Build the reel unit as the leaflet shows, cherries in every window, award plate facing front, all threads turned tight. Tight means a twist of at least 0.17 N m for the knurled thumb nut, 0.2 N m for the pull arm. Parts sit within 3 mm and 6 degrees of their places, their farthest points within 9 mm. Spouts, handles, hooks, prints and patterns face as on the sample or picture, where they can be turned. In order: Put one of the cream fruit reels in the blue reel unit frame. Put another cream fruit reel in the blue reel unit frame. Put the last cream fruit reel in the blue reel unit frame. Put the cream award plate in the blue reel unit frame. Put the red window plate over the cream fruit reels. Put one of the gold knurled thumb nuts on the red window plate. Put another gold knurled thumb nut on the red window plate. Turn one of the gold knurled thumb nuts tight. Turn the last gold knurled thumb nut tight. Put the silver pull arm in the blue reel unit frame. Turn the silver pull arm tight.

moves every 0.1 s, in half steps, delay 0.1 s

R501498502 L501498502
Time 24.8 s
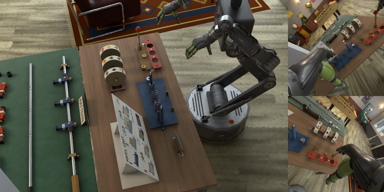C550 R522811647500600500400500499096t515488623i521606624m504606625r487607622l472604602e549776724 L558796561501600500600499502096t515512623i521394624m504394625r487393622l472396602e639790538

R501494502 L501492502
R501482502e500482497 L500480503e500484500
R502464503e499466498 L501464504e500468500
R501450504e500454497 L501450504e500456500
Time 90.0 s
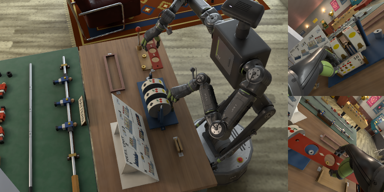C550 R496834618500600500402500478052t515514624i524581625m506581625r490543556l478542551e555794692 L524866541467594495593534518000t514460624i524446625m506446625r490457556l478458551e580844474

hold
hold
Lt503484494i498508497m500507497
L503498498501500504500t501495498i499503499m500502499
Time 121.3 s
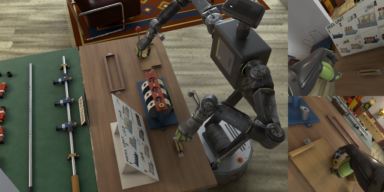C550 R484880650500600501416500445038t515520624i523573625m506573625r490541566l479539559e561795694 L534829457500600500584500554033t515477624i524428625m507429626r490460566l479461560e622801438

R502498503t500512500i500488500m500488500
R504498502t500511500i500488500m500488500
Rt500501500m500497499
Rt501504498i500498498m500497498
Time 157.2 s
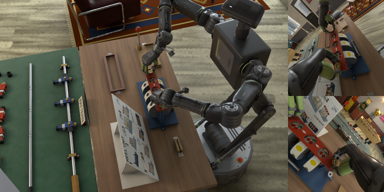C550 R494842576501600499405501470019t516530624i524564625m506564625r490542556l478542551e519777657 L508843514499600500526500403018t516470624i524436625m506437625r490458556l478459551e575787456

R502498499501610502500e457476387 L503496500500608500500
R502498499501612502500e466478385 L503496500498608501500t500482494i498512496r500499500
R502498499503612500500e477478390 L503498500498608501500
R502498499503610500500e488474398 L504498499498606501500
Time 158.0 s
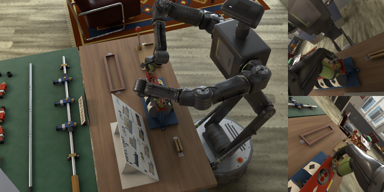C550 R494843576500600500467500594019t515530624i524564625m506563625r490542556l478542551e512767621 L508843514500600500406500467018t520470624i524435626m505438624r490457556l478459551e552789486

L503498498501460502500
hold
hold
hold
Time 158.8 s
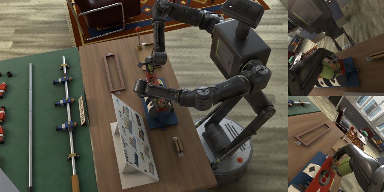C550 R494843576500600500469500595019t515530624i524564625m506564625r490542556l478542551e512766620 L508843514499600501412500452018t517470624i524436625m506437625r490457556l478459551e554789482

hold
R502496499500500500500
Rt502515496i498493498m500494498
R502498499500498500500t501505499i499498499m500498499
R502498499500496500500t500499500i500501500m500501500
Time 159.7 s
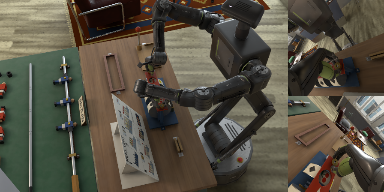C550 R494843575500600500454500589030t514524624i524570625m506569625r490542557l478541552e513765622 L508843514499600501412500452018t516470624i524436625m506436625r490457556l478459551e554789482

R504498502500396500500t500497500r500498507l501498506
R502498503500394500500r500499504e515492579
R504498502500394500500r500500504l500500503
R503498500500392500500r500500502l500500502e526508601
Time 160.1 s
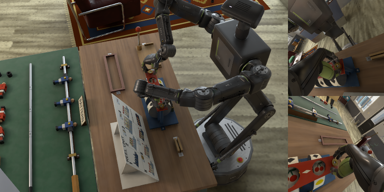C550 R494843576500600500405500530036t514521624i524572625m507572625r490541563l479539557e516764639 L508843514499600501412500452018t516470624i524436625m506436625r490457556l478459551e554789482

R504498499499392498500r500500502l500500502e529534611
R503498500499394498500r500500502
R501498502500402500500r500500501 Lt495482494
R501498502500412500500r500499501
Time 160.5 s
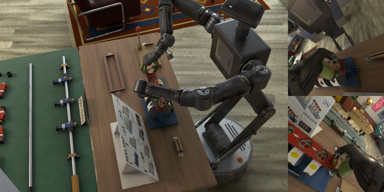C550 R494843576501600500411501455036t514521624i524572625m507572625r490541565l478539559e523771660 L508843514499600501412500452019t516470624i524436625m506437625r490457556l478459551e554789482

R502498499499418498500
R502498499499426498500
R502498499498432501500
R502498499498434501500e501530514
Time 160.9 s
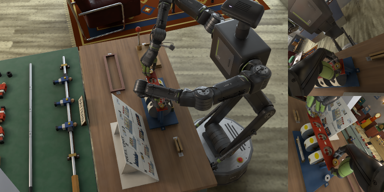C550 R494843576501600500443501418036t514521624i524572625m507572625r490540566l479539559e526774667 L508843514499600501412500452019t516470624i524436625m506437625r490457556l478459551e554789482

R502496499500432500500e491546504
R503498500500428500500e484556495
R504498499498426501500e479562488
R504498499498416501500e469556469
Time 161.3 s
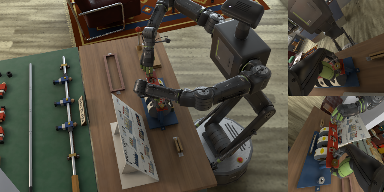C550 R494843576500600500496500400036t514521624i524572625m507572625r490540566l479539559e524786668 L508843514499600501412500452019t516470624i524436625m506437625r490457556l478459551e554789482

R502498499500402500500
R503498498500394500500
R502494496497396500500t501504500i500496500m500495500
R503496498497430500500t501511500i500489500m500488500
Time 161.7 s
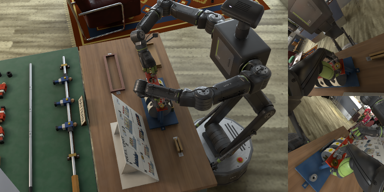C550 R494843576500600500564499423034t515522624i524571625m506571625r490540566l479539559e516792655 L508843514499600501412500452019t516470624i524436625m506437625r490457556l478459551e554789482

R503498500500470500500i500489500
Rt500503501i499496501m500495500
R503498500501498502500i499500500
Rt501508498i499497499m500495498r500500499
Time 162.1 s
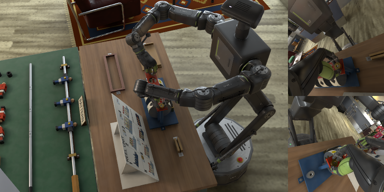C550 R494842576501600499574499432022t515526625i524564626m507563626r490540566l479539559e514792652 L508843514499600501412500452019t516470624i524436625m506437625r490457556l478459551e554789482

Rt502517495i499493497m499491496r500500497l500500497
Rt502522493i499490497m499489495l501500497
Rm499489495r500500497
Rt502521493i498489497m500487495r500500497l501501498 Lt494482494m500506498
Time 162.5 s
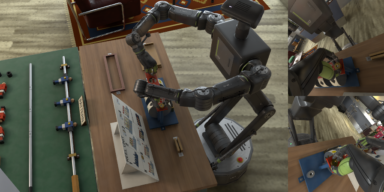C550 R494843576500600500574499433019t515529624i524562625m506563625r490540563l479539556e514792652 L508843514499600501412500452019t516470624i524436625m506437625r490457556l478459551e554789482

Rl501500498
R503498498r500500497l500500498
R503500498m499488495r500500497l500500498
hold
Rt503522493r500501498l500501498
hold
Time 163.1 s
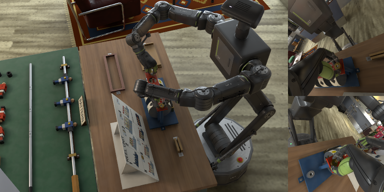C550 R494843576500600499574499433019t514528624i524562625m506562625r490540559l479540553e514792652 L508843514499600501412500452019t514470624i524436625m506436625r490457556l478459551e554789482

Lt500483495i497513496
R503498498500520500500r500501499l500501499e506490511
R504498499503562500500
R504496499503596500500
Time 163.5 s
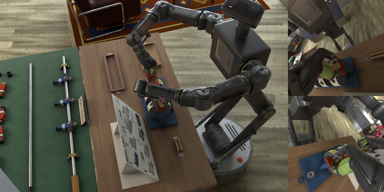C550 R494843576500600500566500425019t515528624i524562625m506562625r490541557l478541552e516791656 L508843514499600501412500452018t512469624i524435625m506437625r490457556l478459551e554790482

R503496500500608500500t502522493i499491497r499501499 Lt502483494
R503496500498604501500e541474557
R504498499498592501500
R502498499498582501500t507521493m499486494r500501499
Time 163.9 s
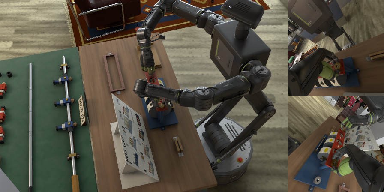C550 R494842576500600500498500400018t511529624i524561625m506564626r490542556l478542551e524787668 L508842514499600501412500452018t512469624i524436625m506437625r490457556l478459551e554789482

R502498499501578502500
R503498500503578500500t512521493e502474496 Lt503483494
R501496502501578502500
R502498499500496500500
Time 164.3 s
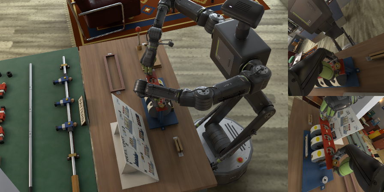C550 R494842576500600500451500413017t508530623i525560625m506564626r490543556l478542551e526784670 L508843514499600501412500452018t512469623i524436625m506437625r490457556l478459551e554789482

Rt514520494m500483493
hold
hold
Lt503483495i498514495
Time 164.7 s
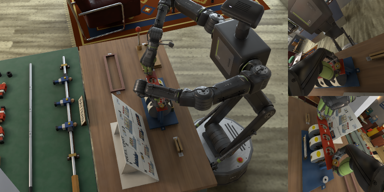C550 R494842576500600500453500412018t512529624i525560625m507564626r490543556l478542551e526783670 L508843514499600501412500452018t513469623i524435625m506437625r490457556l478459551e554789482

Rt510519494m498486494 Lt503484496i498513496
R504498499t505509498i499497499m499494498 L503498498500498500500t501493498i499506498m500502499
R506496501500498500500t500499500i500501500m501500500 L505498496499496498500t499500500i500499500m500499500
Rt500497500i500503500m501502500 L505498496499496498500t500502500i500497500m500497500
R503498500500496500500t501495500i500504500m501504499 L505498496500494500500t500504500i500495500m500496500
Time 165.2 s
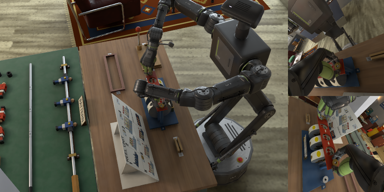C550 R494842576500600500454500411019t511529624i525561625m507565626r490543556l478542551e526783670 L508843514500600501413500451020t513470624i524435625m506436625r490457556l478459551e554790482

R503498500500488500500t502491500i500509500m500508499r500498502l500499501 L505498496500468500500t501507500i500493500m500492500r500501502l500501502
R503496498500476500500t502494500i500510500m499507499r500498506l500500503 L505498496500432500500t502507500i500495500m500492500r500500504l500501503
R503496498498468501500t502497500i499507500m499504499r500500505l500499504 L505498496500410500500t502504500i500498500m500495500r500501503e549498425
R503498498500466500500i499502500m499500500r500499503 L505496496501406502500m500499500r500502507l501501505
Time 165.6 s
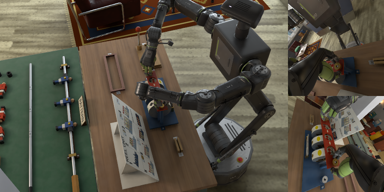C550 R494842576501600500465500406037t513521624i525572625m507573625r490541560l478541553e526784670 L508843514500600500434500425035t514478624i524428626m506427625r490458559l478460554e560790472

R503498500500466500500t501501500r500500502l501497504 L504496499503404500500m500501500
R502496499500468500500t501503500m500499500r500499505l501498505 L503494500503404500500t501498501i500503500m500502500r500501505l501501505e562486433
R503498500500476500500t501511500i500489500m500488500 L503496500502430499500t501489501i500512500m500512500
L503496500501468502500i500512500m500512500
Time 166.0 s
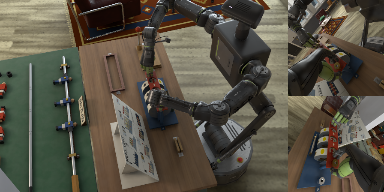C550 R494842576501600500488500401034t514523624i524572625m506572625r490540564l479539559e525786668 L508842513500600500497500400033t515477624i524429626m506428625r490460565l479461559e573787458

R501500502500496500500i500492500m500492500 Lt500497499i500502499m500502499
Rt501506498i499500499m500499498r500500499l500501499 L502498499500498500500t500493497i499503498m500502498r500500499l500500498
Rt502518494i498496498m500493495r500500497l501500497 Lt502480492i498508496m500507495r500500497
R502500499501500502500t503528489i498490496m499487493 Lt503471488i498514495m499513494l501500497
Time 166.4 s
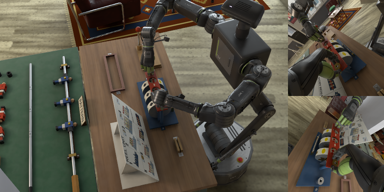C550 R494842576501600500492500400020t515529624i524563625m506566625r490540565l479539559e525786668 L508843514500600500505500400021t515470624i524435625m506434625r490460565l479461559e574787457

Rr500500497l501500497 Lt503474489r500500497l501500497
Rt502528489i498488496m499485494r500500497l501500497 Lt502473489i498516495m499514495r500500497
Ll500500498
R502496499500518500500r500500497l500500498 L500496500500518503500i497515495r500500497l500500498
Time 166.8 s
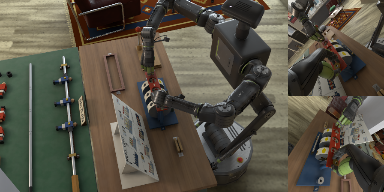C550 R495842576500600501492501400017t516531624i523561624m506565624r490540561l479539555e525786668 L509843513500600500505500400017t516468623i525436625m505435624r491460561l479461556e574787457

R502496499500544500500t502528488l500500498 L500496500500542503500l500500498
R500496500498558501500m500485494r500501497l500500498 L500496500500558500500r500499497l500499498
R498496501500562503500 L502498499500562500500e452504549
R497494500500552503500t507528489i499491497m499482493r500501498l500501499 L502498499500550500500
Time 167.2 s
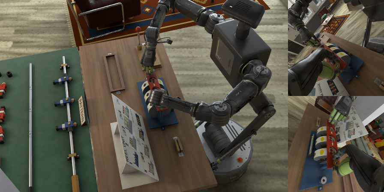C550 R495842576501600500468501405017t511531623i523560624m506567625r490540559l479539553e526785670 L508843513500600500480500402017t519468623i524436625m505436624r491460559l479461553e568790462

R496494501501536502500 L503496500498534501500t495474489r499499498l500499498
R503498500500490500500t512528489m498481492r499501499l500501499 L503498500500492500500
Lt491474489i498516494m501510495r499499499
hold
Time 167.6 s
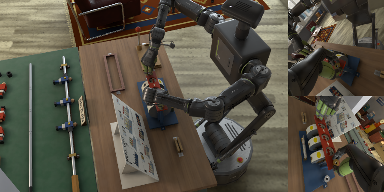C550 R495842576500600500454500411017t509532623i524560624m506567625r490541557l479540552e527784670 L508843514500600501464501407016t522467623i524436625m505437624r490458556l478459551e565790465

Rt512528489r500501499l500501499
Lt491474489i497515495m501511495r500499499l500499500
L503498500500506500500
L503498500498524501500
Rt513528488r500501500l500501500 L503498500498542501500t489474489
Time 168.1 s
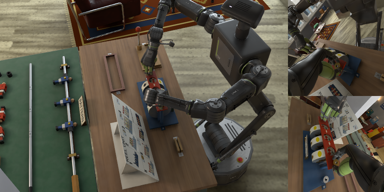C550 R495842576500600500455500411017t510532623i524560624m506567625r490542556l478541551e527784670 L508843514500600501462501408016t521468623i524436625m505436624r490457556l478458551e564790467

L504498499497550500500e465500547
L506498501499550498500
L507498500500550500500
Rt507528488i498489496m499478491 L506498498500484500500
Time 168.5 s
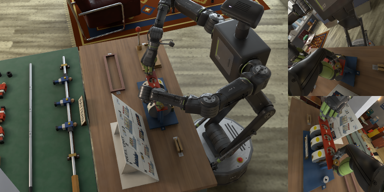C550 R495842576501600500455500411014t518534623i524559624m506567625r490543556l478542551e527784670 L508843514500600500433500426017t519468624i524435625m505438624r490457556l478458551e558790475

R503496500500500500500t503526489 Lt490473488i498517494m501509496
L505498496
hold
hold
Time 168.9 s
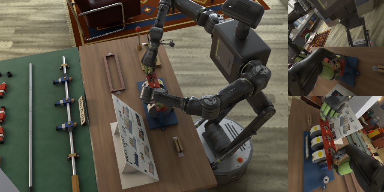C550 R495842576501600500455500411013t518534623i524558623m504566625r490543556l478542551e527784670 L508843514500600500442500418017t515468623i525436625m506436624r490457556l478458551e560791471

R501498502501500502500t501516495i499495499m501488496
R498496501501498502500t500501500i500499500m500499500
R497496502501498502500t500498500i500502500m500502500
R497496502501494502500t501497499i500503499m499504499
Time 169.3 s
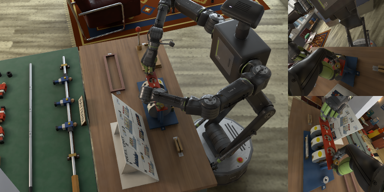C550 R495842576500600500456500410015t518533624i524559624m504567626r490543556l478542551e527784670 L508843514500600500442500418017t515468623i525436625m506436624r490457556l478458551e560791471

R497496502500472500500t500491500i500508500m500507499r500499502l500499501
R497496502500454500500t497502500i499501501m503497499r500497510l501497508
R497496500498464501500t498517496i498493499m502489497r500498507l501498506
Rt501530490i497485496m501482495r500500502l501499502
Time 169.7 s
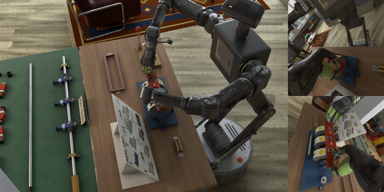C550 R494842577500600500477500403023t517529623i524565625m505570625r490541562l478540555e526785670 L508843514500600500442500418017t515468623i525436625m506436624r490457556l478458551e560791471

R502496499500496500500t502528489i497485495r500500497l501501498
Rt502529488i498485495r500500497
Rt501523491i498487496m500489496r500500497l501501498
R502498499501500502500t502527489i498485495m500488495l500500498
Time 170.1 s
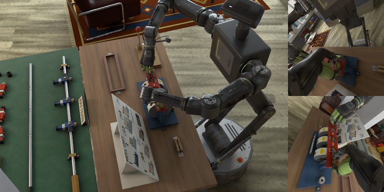C550 R494842577500600500480500402018t516532624i524564625m505566625r490541561l479540555e526786670 L508843514500600500442500418017t515468623i525436625m506436624r490457556l478458551e560791471

Rt502529488i497484495m500486495r500501497l500500498
Rl500500498
R500498500500502500500r500501498l500501498
R500498500500516500500r499501498
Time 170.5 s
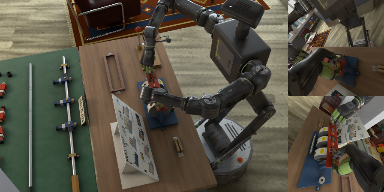C550 R494842577500600500481500402017t516532624i525563625m505566625r490542558l479540552e526785670 L508843514500600500442500418017t515468623i525436625m506436624r490457556l478458551e560791472

R502498499500530500500
R499498498501536502500
R499498498501538502500
R500498500501540502500t505530487m500486494r500501499e499486496
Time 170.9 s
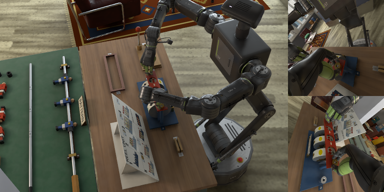C550 R494842576500600500465500406017t514532624i525562625m506566625r490542556l478541551e526785670 L508843514500600500442500418017t515468623i525436625m506436624r490457556l478458551e560791472

R498498501501540502500
R496498501501540502500t509530487i497486494
R496498501500538500500
R496498501500530500500t512530487i496487495m499484493
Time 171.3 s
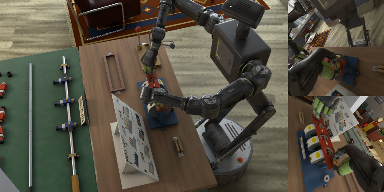C550 R495842576500600500441500419017t510532623i525561625m507567625r490543556l478541551e526783670 L508843514500600500443500418017t515468623i525436625m506436624r490457556l478458551e560791472

R495498504501522502500
R494498505500518503500
R501498502500498500500t511530487i498489496 L503498500500500500500
R501498502
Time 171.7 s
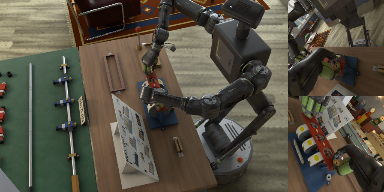C550 R495842575500600500429500429016t512532623i524559624m507567625r490543556l478541551e525783668 L508843514500600500443500418017t515468623i525436625m506436624r490457556l478458551e560791472

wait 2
Rt511530487i497490496m498483493
Rt509524490i498492497m498486494 Lt496478492i497513496m500508497
Rt503510497i499497499m500494498 Lt498492498i499505499m500503499
Rt500499500i500501500m501501500 Lt500501500i500499500m500499500
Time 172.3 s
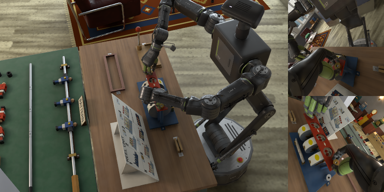C550 R495842576501600500432500426016t514533624i524559624m506568625r490543556l478541551e525783669 L508843514500600501443500418018t515469624i524435625m506436624r490457556l478458551e560791471

Rt500497500i500503500m501503500 Lt500503500i501497500m500497500
Rt500495500i500505500m500504500 Lt499504500i500495500m500495500
Rt501490500i500511500m500508500r500499502l501498502 Lt499508500i500493500m500492500r500501502l500500502
Ri500512500m499505500r500498506l500498505 Li499496500m500494501r500502506l501502505
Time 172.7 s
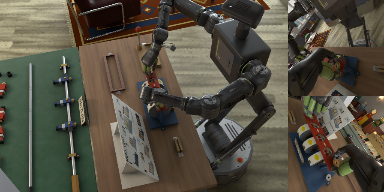C550 R495842576501600500432500427027t514527624i525565625m507573625r490543556l478541551e525783669 L508843514500600500443500418028t515474624i525430625m506431624r490458556l478458551e560791472

Rt501495501i499508501m499499500r500499504l501498505 Lm501497501r500501504l500501503
Ri499502501r500499503l500499503 Lt500501500r500501507l501502505
Rr500498504l500500502 Ll500500503
Rl500500502 Lr500501505l500500502
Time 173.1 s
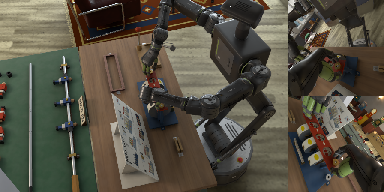C550 R495842576501600500432500427036t514522625i524573625m506572625r490540562l478539556e525783669 L508843514500600500442500418035t515478624i524428625m507428625r490460564l478460557e560791472

Ri500499500 Lr500500502l500500502
Rr500500502l501500502 Ll501501502
hold
Rr500501501l501500502
Rr500501501l500500501
L503500498
hold
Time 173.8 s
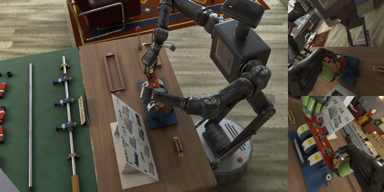C550 R495842576501600500432500427035t514522625i524572625m506572625r490540566l479539559e525783669 L508843514500600500443500418035t515478624i524428625m507428625r490460566l479461559e560791472

hold
hold
R503474498 L504474499
R503450500t501495500i500506500m500505500 L506450498
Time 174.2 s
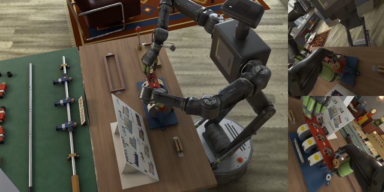C550 R495842576501600500432501427035t514522625i524572625m506572625r490540566l478539560e525783669 L508843514500600500443500418035t515478624i524428625m507428625r490460566l479461559e560791471

R502426509t501493500i500508500m500507500 L514434485
R499418526 L526434468
R493440558i500503500 L543450440e536472458
R486472588 L556472418e554484442
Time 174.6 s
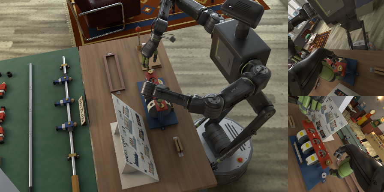C550 R494826582500600500431500427049t515515625i524579625m506579625r490540566l478539560e531780674 L512829507500600500443500418035t515478624i524428625m507428625r490460566l479461559e565784466

R481490604 L563484407e563494437
R480494606t500499500 L564486409e561498444
R478494607 L559488413e559498453
R478492607 L554488419
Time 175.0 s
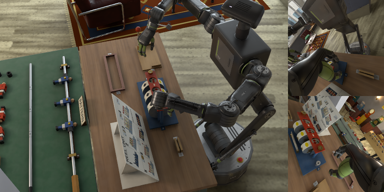C550 R489824605500600500431500427050t515514625i524579626m506579625r490540566l478539560e545788687 L525826488500600501443500418035t515478624i524428625m507428625r490460566l479461559e580783453

R479492608500498500500 L543490437
R481494607 L530492457
R481494607 L514496479
R478494607 L505498494
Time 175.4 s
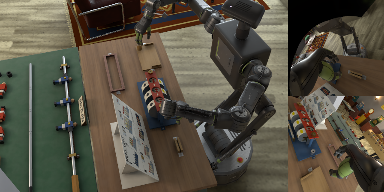C550 R485823626500600500432500427050t515514625i524579626m506579625r490540566l478539560e554793692 L532824478500600501443501418035t515478624i524428625m507428625r490460566l479461559e586784449

R478494607
R480492606
R481492607 L503500500498500501500
R481494604501500502500e504510502 Le502500499
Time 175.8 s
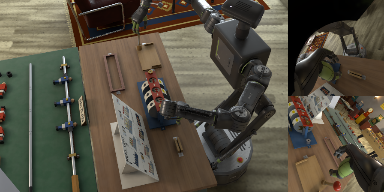C550 R480823649501600500432500427050t515514625i524579626m506579625r490540566l478539560e560797694 L531824478500600501443501418035t515478624i524428625m507428625r490460566l479461559e586784449

R483508593 L503498498
R485520579
R492532549500500500500
R499532518
